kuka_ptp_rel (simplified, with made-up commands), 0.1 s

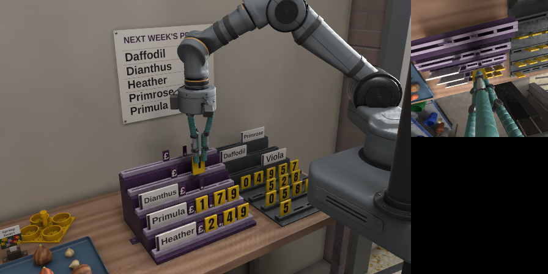R joints 31 -81 42 79 -19 70 0, 477 250 200, 0 0 -100, 51 -86 0, 11. Torso joints 823. Base. Camera -351 717 623, 80 -48 -36, -52 -86 -2

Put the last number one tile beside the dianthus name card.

PTP_REL {A1 -0.87, A2 0.44, A3 0.61, A4 -0.69, A5 -0.04, A6 0.10, A7 0.39}
GRIP(0.0)
